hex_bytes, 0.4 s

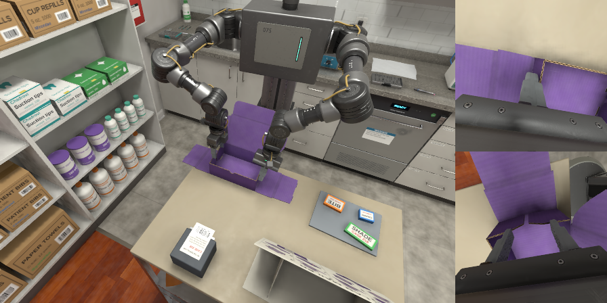R -36 811 787, 1 100 2, 44 -2 90, 67. L 154 834 646, -19 96 -20, -89 -9 44, 0. Base. Camera 895, 1 72 69, 100 -1 0

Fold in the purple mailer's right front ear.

8008008008008008005CD885A6B8508057237FFFF8800800800
